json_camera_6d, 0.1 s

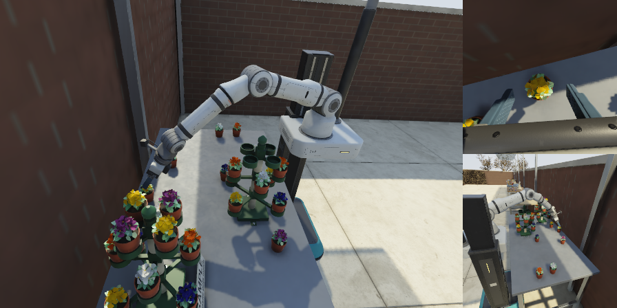R -333 102 977, -56 66 50, 10 -55 83, 78. Base. Camera 1506, 7 -83 -55
{"arm": {"position": [-0.333, 0.102, 0.977], "rotation": [-0.825, -0.511, -0.241, 0.096, -0.547, 0.832], "gripper": 0.078}, "base": [0.000, 0.000, 0.000]}

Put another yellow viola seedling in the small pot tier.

{"arm": {"position": [-0.335, 0.108, 0.981], "rotation": [-0.824, -0.512, -0.242, 0.096, -0.547, 0.832], "gripper": 0.078}, "base": [0.000, 0.000, 0.000]}
